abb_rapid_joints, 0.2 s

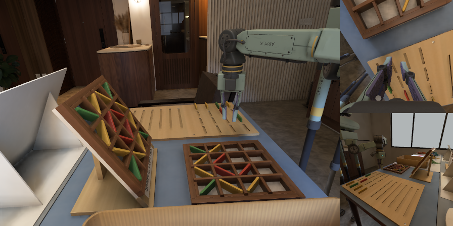R joints -48 101 80 124 76 93 53, 602 -101 69, 0 1 -100, 77 -63 -1, 21. Torso joints 591. Base. Camera 1001 452 354, -29 -88 -38, -94 33 -5
MoveAbsJ [-48.1,100.8,80.2,123.8,75.5,92.5,52.6], vmax, fine, tool0;
g_MoveTo 21.2;
Set_torso [590.7];
Set_base [0.0,0.0,0.0];

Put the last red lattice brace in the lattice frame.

MoveAbsJ [-42.3,102.1,80.6,124.8,74.4,90.4,41.2], vmax, fine, tool0;
Set_base [0.2,-0.1,0.0];
